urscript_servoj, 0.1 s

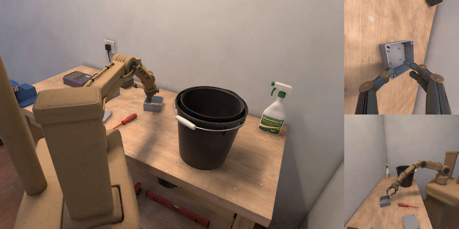R joints 39 66 65 44 17 -59, 506 -306 100, 59 -24 -77, 67 -37 64, 30, tips 0 -23 122, 10 22 123, -10 22 123. Torso joints 568. Camera -542 -59 703, 79 -28 -55, -29 -95 6
servoj([0.6802, 1.1594, 1.1367, 0.7678, 0.2906, -1.0344])
rq_move(182)
set_thumb([0.000, -0.023, 0.122])
set_index([0.010, 0.022, 0.123])
set_middle([-0.010, 0.022, 0.123])
set_torso([0.568])

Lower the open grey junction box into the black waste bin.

servoj([0.6847, 1.2126, 1.0822, 0.8316, 0.3047, -1.1161])
set_middle([-0.010, 0.021, 0.123])
